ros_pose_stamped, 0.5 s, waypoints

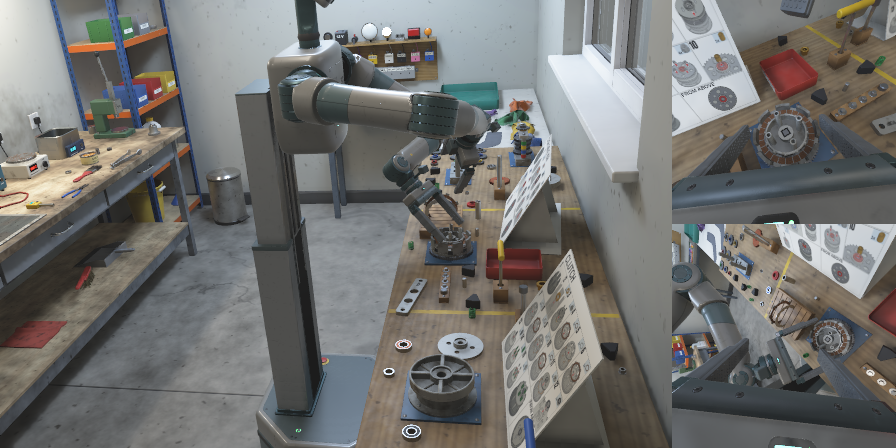R 456 0 284, -28 60 -75, 30 -69 -66, 128. L 447 2 88, 65 -27 -71, -38 -92 0, 128. Base. Camera 543 -1889 953, -22 89 -40, 98 20 -10
right_pose: {position: {x: 0.4563, y: 0.0005, z: 0.2842}, orientation: {x: -0.915, y: -0.196, z: 0.078, w: 0.345}}
right_gripper: {position: 0.1275}
left_pose: {position: {x: 0.4469, y: 0.0019, z: 0.0882}, orientation: {x: 0.906, y: -0.181, z: 0.375, w: 0.073}}
left_gripper: {position: 0.1278}
base: {forward: 0.0000, left: 0.0000, turn_left: 0.000}

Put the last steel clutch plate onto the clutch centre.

right_pose: {position: {x: 0.4564, y: -0.0002, z: 0.2842}, orientation: {x: -0.915, y: -0.196, z: 0.078, w: 0.344}}
left_pose: {position: {x: 0.4450, y: 0.0334, z: 0.1622}, orientation: {x: 0.933, y: -0.066, z: 0.322, w: 0.150}}
base: {forward: 0.0000, left: -0.0005, turn_left: 0.000}
